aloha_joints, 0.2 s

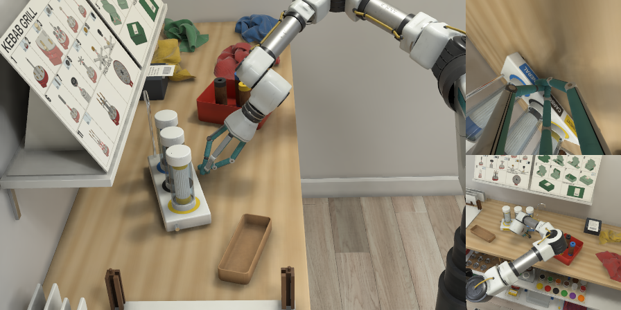R joints 120 44 -123 106 -117 49 130, 688 -156 25, 64 7 -77, -48 82 -32, 12, tips 0 6 197, 0 -14 196, 16 1 193. Torso joints 270. Base. Camera 471 1331 1042, 8 -84 -54, -100 -6 -5
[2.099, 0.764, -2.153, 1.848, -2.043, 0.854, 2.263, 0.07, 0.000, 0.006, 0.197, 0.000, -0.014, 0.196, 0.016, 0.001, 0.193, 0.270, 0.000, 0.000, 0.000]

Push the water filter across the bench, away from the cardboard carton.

[2.113, 0.720, -2.126, 1.964, -2.095, 0.946, 2.414, 0.00, 0.000, -0.003, 0.200, 0.002, 0.001, 0.200, -0.003, 0.002, 0.200, 0.269, 0.000, 0.000, 0.000]
